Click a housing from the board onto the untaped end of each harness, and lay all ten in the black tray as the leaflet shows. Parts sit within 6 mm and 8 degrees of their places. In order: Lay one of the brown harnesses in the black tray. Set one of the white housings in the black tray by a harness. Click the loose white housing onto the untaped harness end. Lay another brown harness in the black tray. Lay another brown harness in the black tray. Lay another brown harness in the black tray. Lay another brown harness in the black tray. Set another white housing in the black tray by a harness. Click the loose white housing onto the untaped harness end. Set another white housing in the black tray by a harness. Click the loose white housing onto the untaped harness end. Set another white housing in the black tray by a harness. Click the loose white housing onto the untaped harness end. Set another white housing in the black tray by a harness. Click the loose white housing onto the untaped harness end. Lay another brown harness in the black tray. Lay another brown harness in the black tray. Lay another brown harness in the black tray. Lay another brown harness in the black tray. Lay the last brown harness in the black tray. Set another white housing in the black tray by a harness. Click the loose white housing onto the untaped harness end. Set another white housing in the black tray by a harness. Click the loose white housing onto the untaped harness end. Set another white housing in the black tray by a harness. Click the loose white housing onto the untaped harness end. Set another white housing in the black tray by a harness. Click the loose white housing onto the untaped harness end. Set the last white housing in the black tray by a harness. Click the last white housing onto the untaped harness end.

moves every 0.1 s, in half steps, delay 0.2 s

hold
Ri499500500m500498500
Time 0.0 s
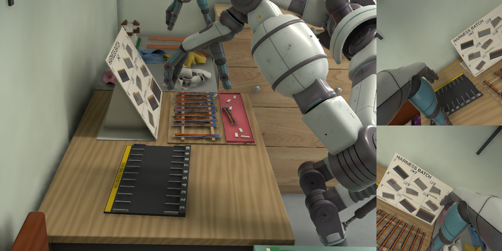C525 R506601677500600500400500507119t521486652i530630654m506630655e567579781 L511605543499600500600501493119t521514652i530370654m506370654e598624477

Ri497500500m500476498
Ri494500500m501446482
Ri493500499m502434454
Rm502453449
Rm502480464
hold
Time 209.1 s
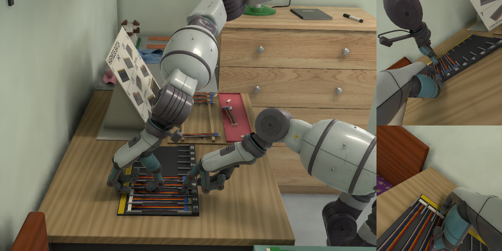C525 R471671515510599501401510490025t525523633i526583633m508554593e530564615 L521669510492600502600508502000t544404617i540364650m507450581e647628445

R497508500i499507501
R497512500501500498500
hold
R498510499i500503501
hold
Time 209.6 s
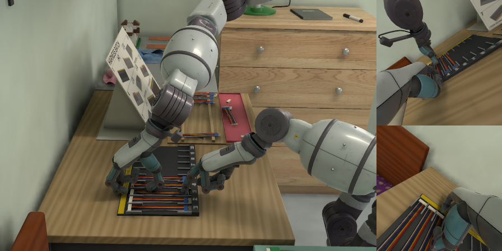C525 R471672515510599501401510490028t525523633i525590634m508554593e530564615 L521669510492600502600508502000t544404617i540364650m507450581e647628445

Ri499504502
Re498496496 Li498520505
Re491478485
Ri499505502e486456476
Re483444467
Ri499506503e485440461
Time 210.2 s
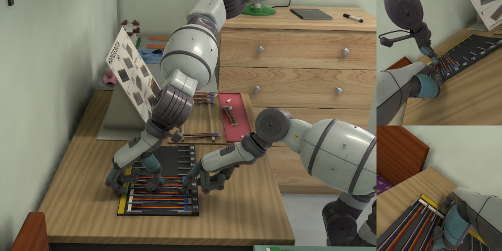C525 R471672515510600501401510490029t525523633i525590634m508554593e529562614 L521669510492600502600508502000t544404617i540364649m507450581e647628445

Re486440456
R498510499e490442451
Ri499506503e492446448
Re497454452 Li497521506
Ri499506503
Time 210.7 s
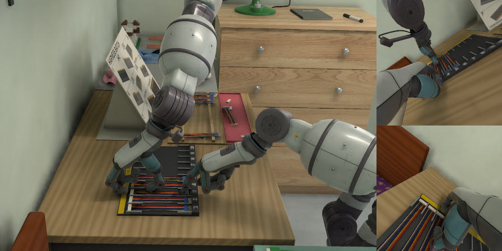C525 R471672515509600500401509490029t525523633i525591634m508554593e525547605 L521669510492600501600508502000t544404617i540363649m507450581e647628445

Ri499507503
hold
Li497522506
Li497522506
R494508501i499507503
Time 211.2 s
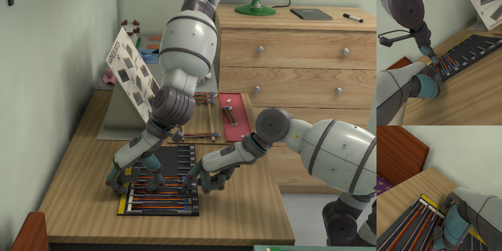C525 R471671515509600501401509490029t525523633i525592635m508554593e525540599 L521669510492600502600508502000t544404617i540363649m507450581e647628445

R490492500500502503500e499500512
R486472502499500507500t500502500i500501502e497500533 L502528497i497523506
R493452512499490507500t500505500i501493499e495496565 L498514499
R509444527499478504500i501488498e496496596 L493498499
R533464556499456502500t499505500i501491499e505504631 L494478501
R554488580498438499500i501494499 L502462501
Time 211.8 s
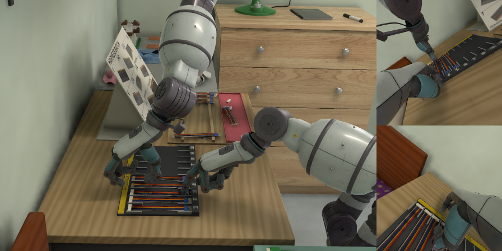C525 R469664517505600501401505486026t525526633i525591636m508554593e524540606 L520668510494600501600506502000t544404617i540368651m507450581e646628445

R562500593497428500500t500503500 L515452509i498510502
R566502594497426500500e516450606 L532452520i500494499
R569508594497426498500t500502500e515440582 L557462531i502486497
R566504592497426498500t500500499i500498499e511424554 L570470537500502497500i502484496
R564506593497426498500t500504498i501494498m500500497 L562482531i502487496
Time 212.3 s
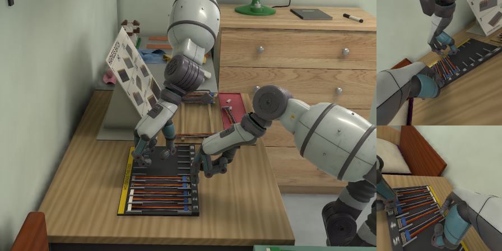C525 R483660538501600503425503434017t524531633i526583635m508554593e526535637 L524657512500600500600500502000t544404617i537382655m507450581e641628445

R559506587498432496500t500499500i500501500m500500501 L538490519i501491497
R539506561498454496500t500500501m500500501 L518498509
R521506532499474494500 L508504503
R515508519501486493500e497488490
R513506515501488496500e500496503
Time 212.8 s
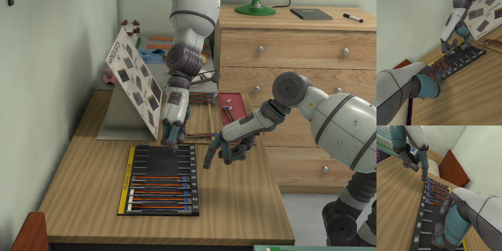C525 R495660557499600501469501405016t524532633i526583635m508554593e529518647 L535653518500600500600500501000t544404617i540365650m507450581e647629446

R514506521502488497500e505504514 L503502500
R514504524501486498500e505504516
R512502520500486500500 L503500502
R513506515498488499500
R510502513498490499500
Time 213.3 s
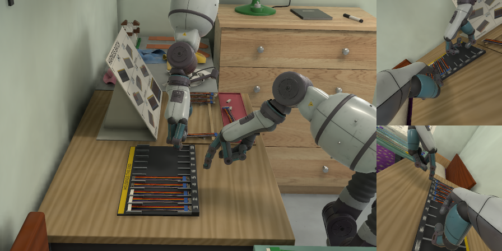C525 R498660561500600502479502402016t524533634i526584635m508554593e529516648 L536653518500600500600500501000t544404617i540364650m507450581e647629446

R509502515501488498500
R511504516501488498500 L504502501
R511502516500488500500
R525502537498470499500
R541502568498446499500e521512552 L502500501
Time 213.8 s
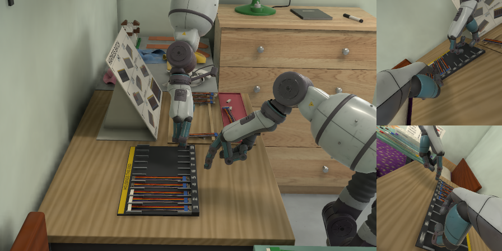C525 R501660565500600502490502401016t524532634i526584635m508554593e530516651 L536653518501600500600499501000t544404617i540364650m507450581e647629446

R551500590498432499500e531524575
R555502599497428498500e537536582
R557504600497426498500e540546579
R552502599500426497500e542548573 L500502500
R552502599500426497500e542550566
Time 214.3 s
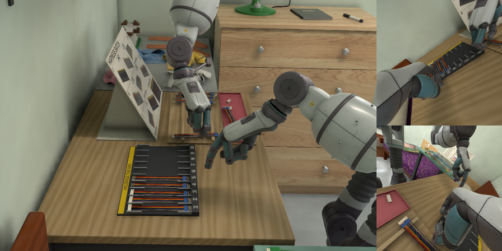C525 R512660584500600499540499408016t524532634i526584635m508554593e536521666 L537653519501600500600499501000t544404617i540364650m507450581e648629446

R552502599501426496500e540550559
R551502598501426496500e541548552
R550502599501424496500e542548548
R550500599501424498500e544544547
R550502599502426497500e536526538
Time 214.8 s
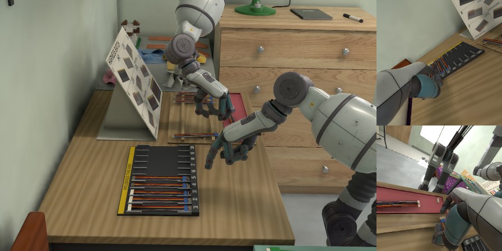C525 R526660610501600498588498453016t524532634i526584635m508554593e548533684 L536653519501600500600499501000t544404617i540364650m507450581e648629446

R550502599502426497500e528508529
R546500597502426497500e531504532
R548502598504426498500e539506538
R547502600504426498500e548510542
R537500602503426500500
